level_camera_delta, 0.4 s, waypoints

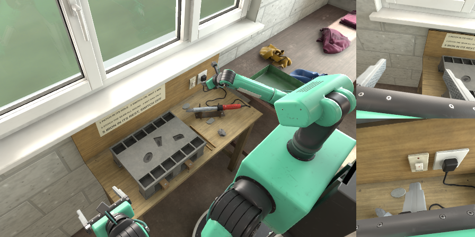R 180 964 1105, -49 67 55, 71 -5 70, 0. L -225 747 292, -62 43 65, 74 7 66, 110. Base. Camera 1155, 2 76 65, 100 -3 0

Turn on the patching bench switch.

R507514513505505513500 L500500500 B500500500
